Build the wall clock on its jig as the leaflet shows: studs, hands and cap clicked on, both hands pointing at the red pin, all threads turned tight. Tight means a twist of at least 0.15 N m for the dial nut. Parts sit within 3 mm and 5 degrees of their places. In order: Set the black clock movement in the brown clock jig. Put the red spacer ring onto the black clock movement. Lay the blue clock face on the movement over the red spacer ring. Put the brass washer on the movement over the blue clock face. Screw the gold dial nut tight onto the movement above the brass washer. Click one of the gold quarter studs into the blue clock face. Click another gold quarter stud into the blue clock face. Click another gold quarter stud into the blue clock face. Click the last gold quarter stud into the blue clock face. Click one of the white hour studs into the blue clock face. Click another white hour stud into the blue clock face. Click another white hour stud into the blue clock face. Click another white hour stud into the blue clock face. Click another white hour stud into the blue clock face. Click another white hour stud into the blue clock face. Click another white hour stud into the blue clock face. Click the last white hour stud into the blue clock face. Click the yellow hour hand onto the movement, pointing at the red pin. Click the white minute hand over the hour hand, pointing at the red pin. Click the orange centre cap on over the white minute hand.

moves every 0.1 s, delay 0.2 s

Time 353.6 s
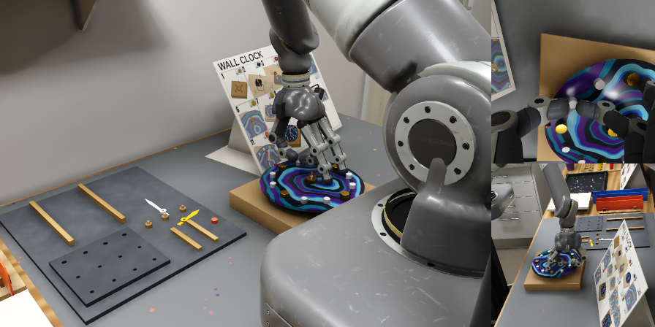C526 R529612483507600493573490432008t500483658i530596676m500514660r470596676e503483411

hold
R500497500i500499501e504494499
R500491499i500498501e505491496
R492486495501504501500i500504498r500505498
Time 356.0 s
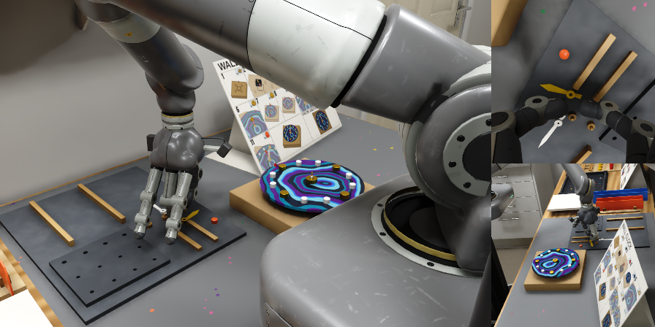C526 R467620446499600495472495404013t500481658i530625657m500517660r470624657e463496368

R500507500e495510498
R500513501e491519497
R499515501e493517499
R499512500e496511501
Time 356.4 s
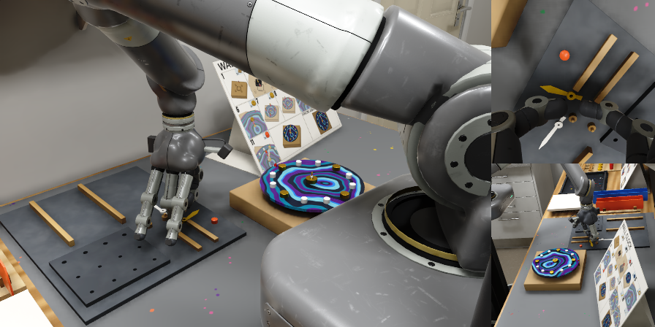C526 R467623446499600495472495404013t500481658i530625657m500517660r470624657e461500367

R501508500
R501505500
hold
hold
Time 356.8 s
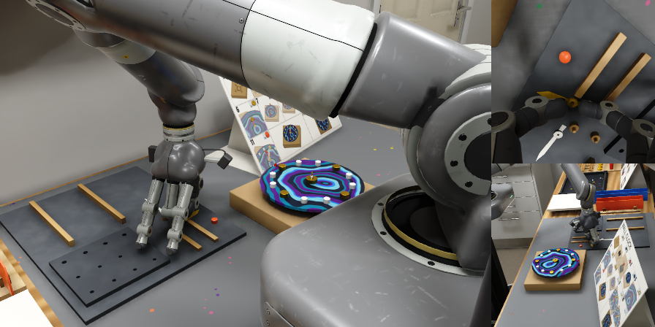C526 R467627447499600495472495404013t500481658i530625657m500517660r470624657e460504368

Rt500504500m500496500
Rt500505500m500495500
Rm500495500
Rt500504500m500495500
Rt500500499m500498499
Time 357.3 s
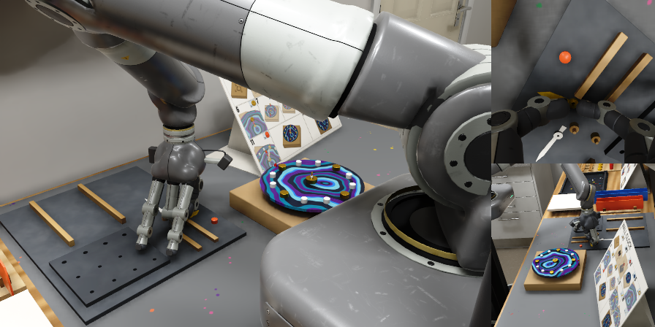C526 R467627447499600495472495404006t500484658i530625657m500514661r470624657e460504368

Rt500501498i500496504m500496497r500496503
Ri500493506r500493506
Rt500503499i500493506m500495498r500493506
R500500500i500493506m500495498r500492506
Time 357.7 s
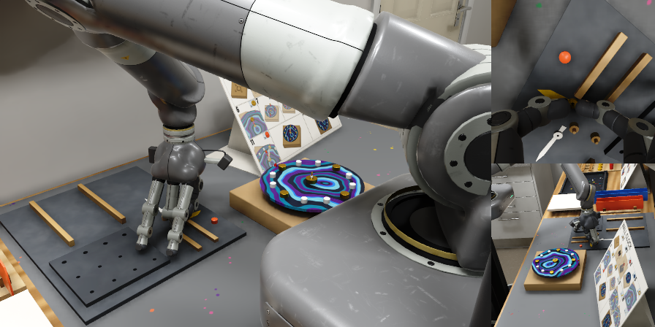C526 R467627447499600495472495404006t500484657i530621660m500513660r470621660e460504368

Ri500494505r500492506
Ri500496503
Ri500499501r500492506
hold
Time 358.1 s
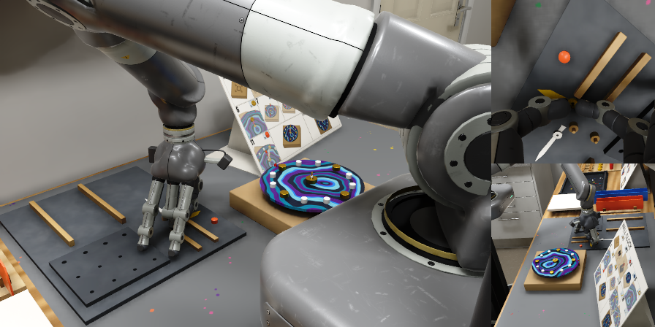C526 R467626446498600494472494404005t500484658i530615666m500513661r470618663e460503368

R500500500
R500499501
R501497501
R502492501
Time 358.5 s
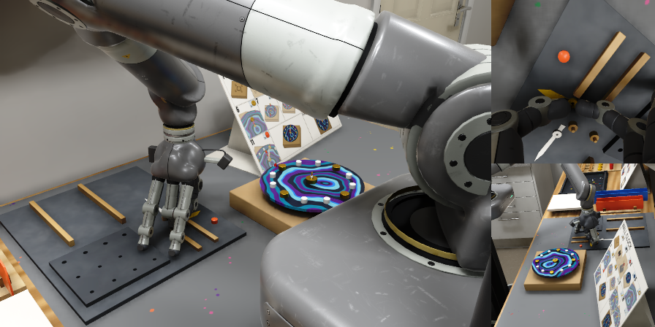C526 R466626446498600494472494404005t500484658i530613667m500513661r470616665e460503368

R505487501501498500500
R517483504501490500500
R531480508500482500500
R545481511500475499500
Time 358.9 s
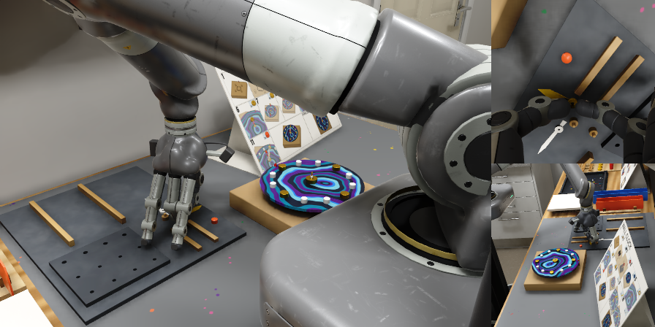C526 R470621447499600495479495402005t500484658i530613667m500513661r470610668e462498368

R553482513500471499500
R556482512500469500500
R557483513499468500500
R557483513499468499500
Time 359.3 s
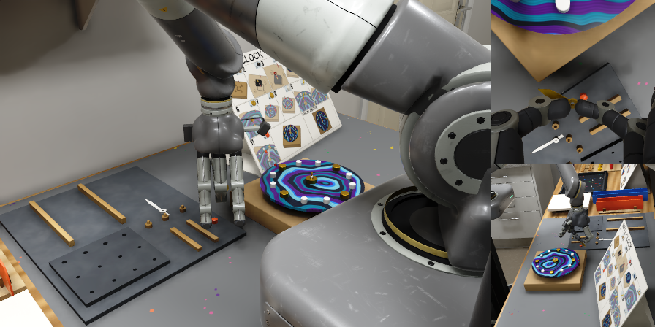C526 R492613452501600496521495402005t500484658i530613666m500513661r470610669e472485378

R556483513500469499500
R555484512500469500500
R552485512500471500500
R542487510500477499500
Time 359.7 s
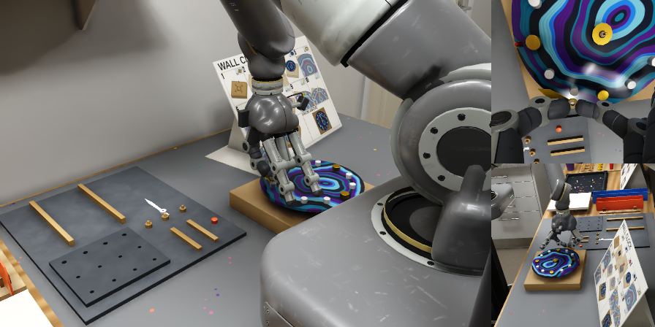C526 R517605458503600496565495424005t500484658i530613666m500513661r470610669e488474388

R532490507500483499500
R521494504500488500500
R513496503500492500500
R508498502500496499500
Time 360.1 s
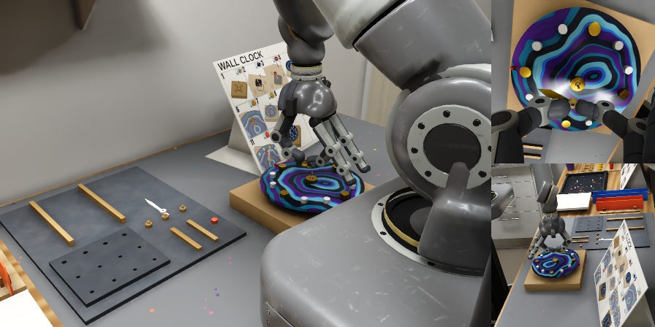C526 R531601461504600497583495444005t500484658i530613666m500513661r470610669e496470393

R504499501
hold
R500499500500500500500
hold
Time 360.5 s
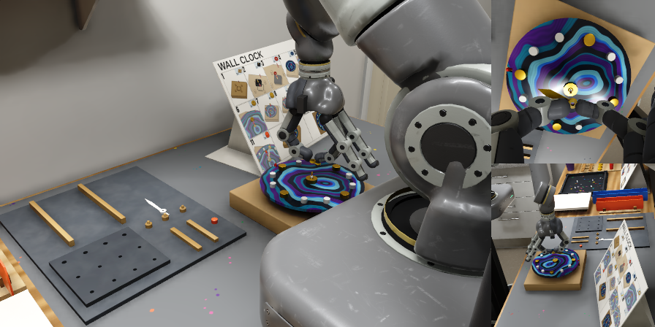C526 R534600462505600497586495448005t500484658i530613666m500513661r470610669e499468394

R500500500
R500501500500499500500
R500505501500496500500
R499510500500494500500
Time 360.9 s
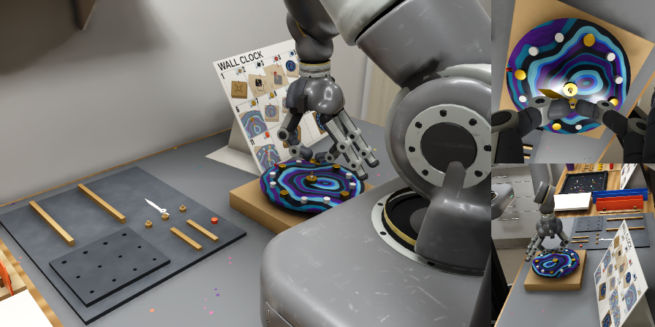C526 R534600462505600497586495449005t500484658i530613666m500513661r470610669e499468394

R499514500500493500500
R499515500500493500500
R500512500
R500508500
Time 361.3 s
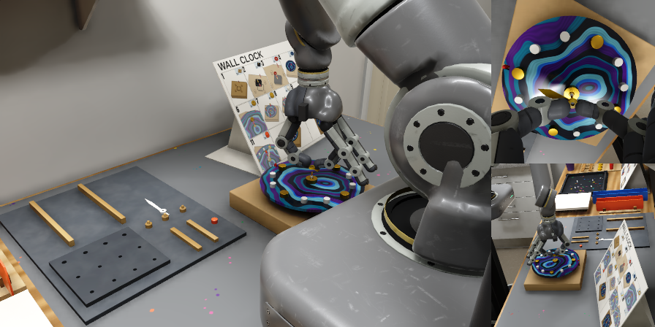C526 R534606462505600498591494458005t500484658i530613666m500513661r470610669e500470397

R500505500
R500505500
R500504500
R500503500
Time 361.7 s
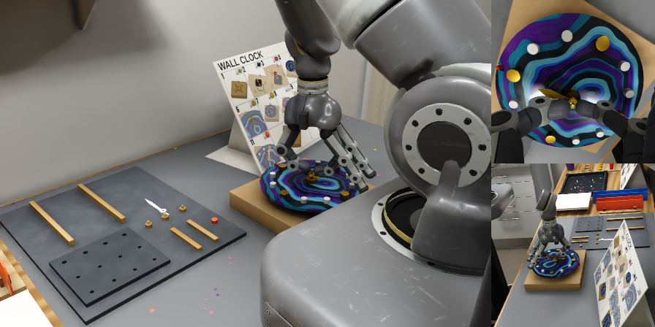C526 R533609462505600498591495459005t500484658i530613666m500513661r470610669e500472398

hold
hold
hold
hold
R500504500
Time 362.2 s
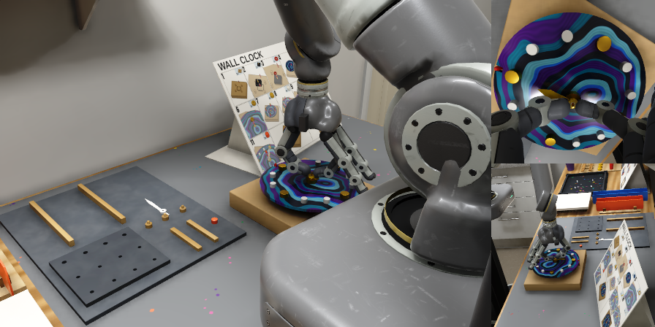C526 R533609462505600498591495459005t500484658i530613666m500513661r470610669e500472399

R500507500
R500508499
R500510499
R500510499
R500510499
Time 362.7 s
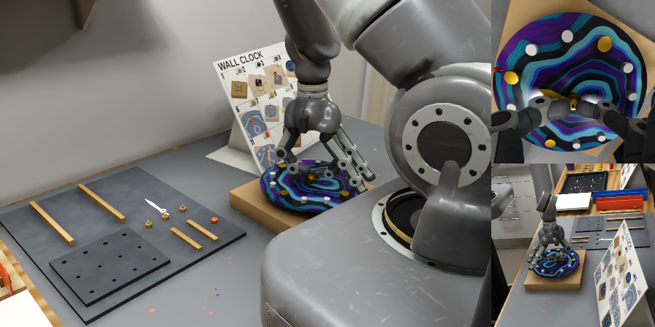C526 R533610462505600498591495459006t500484657i530613666m500514660r470610669e500473399

R500510499
hold
R500507499
R500504499
R500501499
R500499499
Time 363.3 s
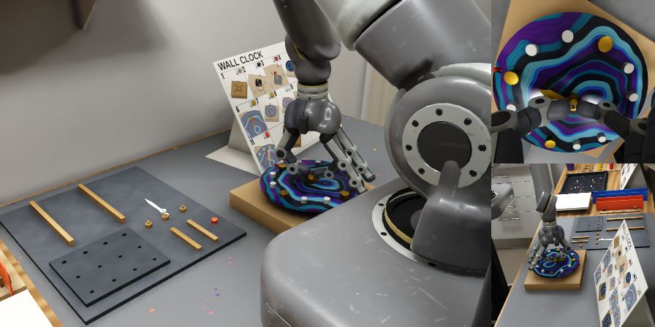C526 R533610462505600499591495459006t500484657i530613666m500514659r470610669e500473399

R500499499
hold
hold
R500500500t500501499i500501500m500497498
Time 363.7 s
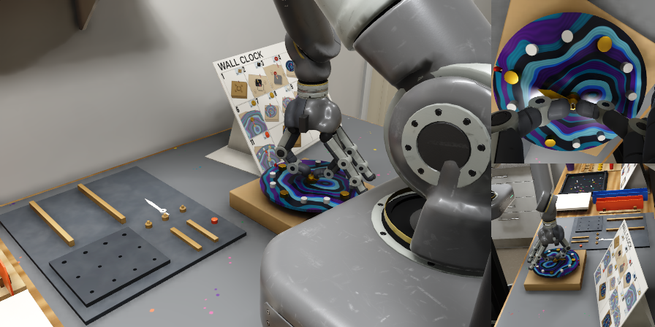C526 R533610462505600498591495459005t500484658i530613666m500513661r470610669e500472399

Rt500500499m500500499
Rt500498500m500502500
Rt500497500m500503500
Rt500496500i500499501m500504500
Rm500503500
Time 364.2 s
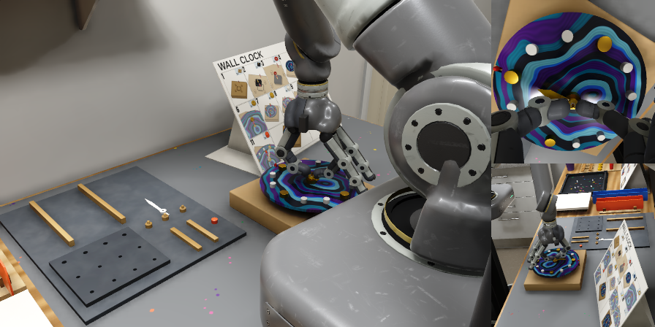C526 R533610462505600498591495459007t500484658i530614666m500514660r470610669e500472399

Ri500500501
Ri500505496r500506495
R500497500i500507494r500510492
R500491500i500509493r500511491
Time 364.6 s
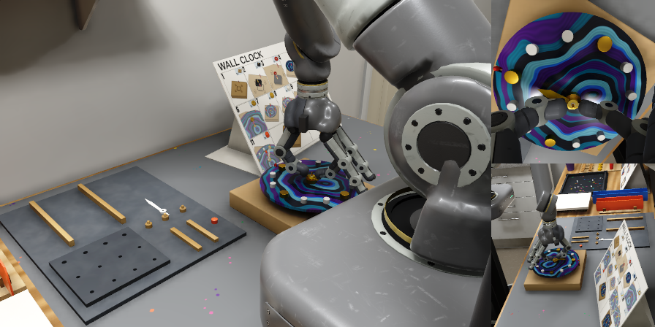C526 R533610462505600498591495459014t500480657i530614666m500517661r470610668e500472399

R492487499i500509492r500509493
R477487497i500509492
R461492496500498501500i500505496r500503497
R448500496500497501500i500505496r500501499
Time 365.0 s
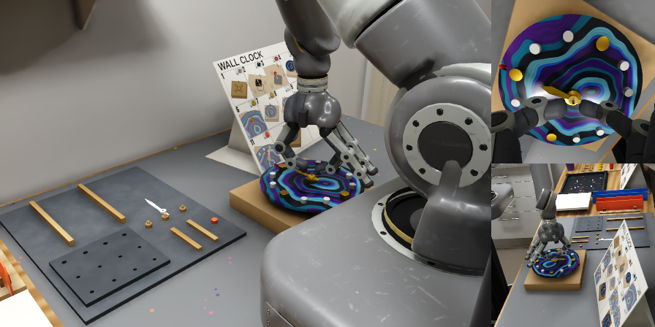C526 R532607462505600498591495459014t500480657i530619662m500517661r470621660e499471397

R442506495500497501500
R440508494501497501500
R440508494501498501500
R441508494500498501500i500502498
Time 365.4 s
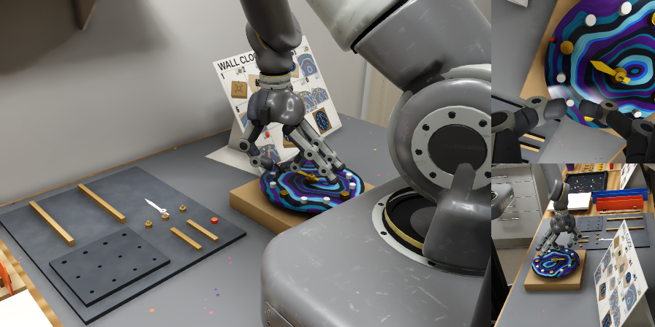C526 R508606460504600498592496462014t500480657i530623658m500517661r470625657e489472387

R441509494500497502500
R441509494501497502500
R442509495501497502500
R445511495500497502500
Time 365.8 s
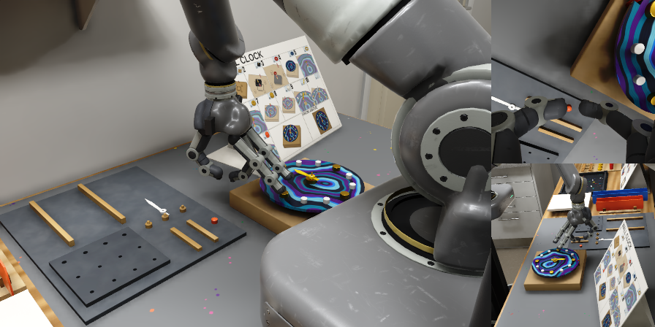C526 R482610457502600499594498465014t500480657i530623659m500517661r470624657e479478381

R455513496500498501500
R467514497501498501500
R479514497
R489512499
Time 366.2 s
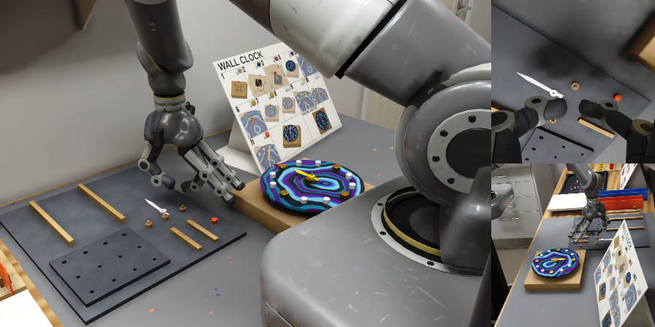C526 R462614455501600499595498468014t500480657i530623659m500517661r470624657e473484379

R496508501
R499504501
R500502500
hold
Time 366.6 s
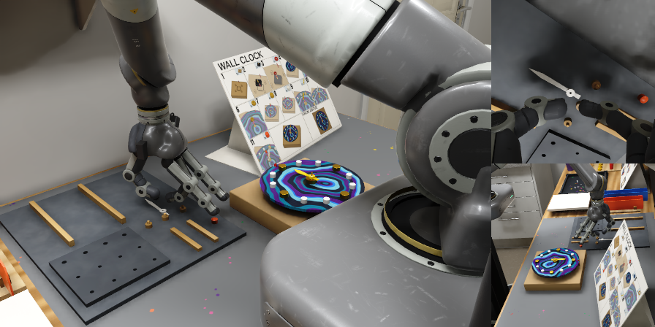C526 R455619455501600500595499469014t500480657i530623659m500517661r470624657e470489379

hold
hold
R500506500
R499512500
